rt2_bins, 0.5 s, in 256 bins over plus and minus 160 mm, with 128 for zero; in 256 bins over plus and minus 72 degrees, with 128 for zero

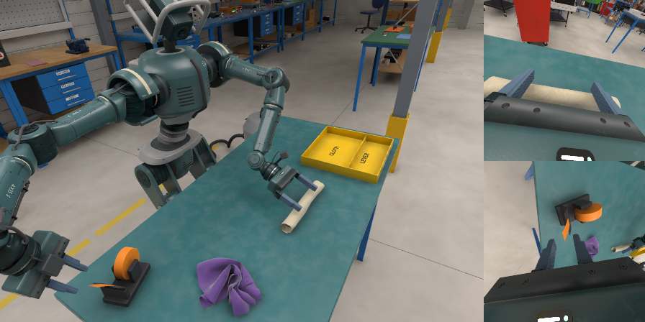R 312 -654 165, 7 42 -90, -31 87 38, 34. L 581 -42 55, 93 -5 -37, -5 -100 -1, 110. Base. Camera 846 -793 693, -48 70 -53, 84 54 -5

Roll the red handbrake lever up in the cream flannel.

0 128 128 128 128 128 128 176 125 128 121 128 128 128 0 128 128 128
